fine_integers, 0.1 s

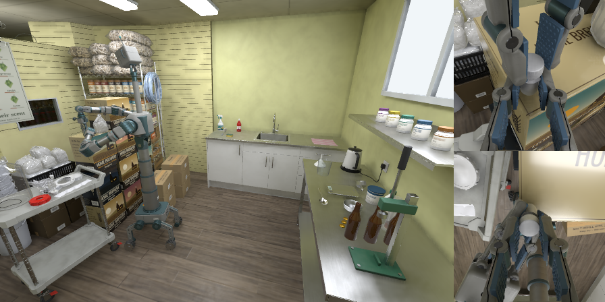R 588 -77 364, 0 0 -100, -18 -98 0, 22. L 586 -75 328, 68 -66 -33, -70 -72 1, 19. Base. Camera -790 1908 856, -2 -94 -34, -100 2 0
58759,-7660,36393,31292,-2766,-67,2218,58649,-7463,32788,20889,-8359,14797,1907,0,0,0

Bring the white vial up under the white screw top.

58739,-7740,36441,29915,-9318,-73,46,58641,-7445,32801,20895,-8365,14814,0,-11,0,0
